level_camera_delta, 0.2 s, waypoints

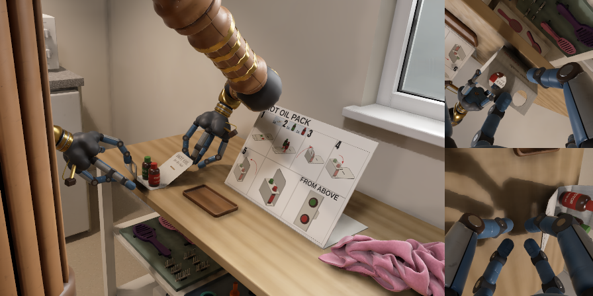R -61 552 1263, -45 85 -27, -88 -38 29, 32, tips 0 -26 179, 25 0 178, 0 26 179, -25 0 179. L -284 535 1126, 69 59 42, -50 81 -31, 42, tips 0 31 179, 146 0 157, 0 -31 179, -146 0 157. Base. Camera 603, 2 37 93, 100 -6 0

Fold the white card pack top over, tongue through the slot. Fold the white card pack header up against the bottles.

R480480490500500500501t500500500i501500501m500500500r500500500 L550495530510500482500i500500500m500499500r500500500 B499500500
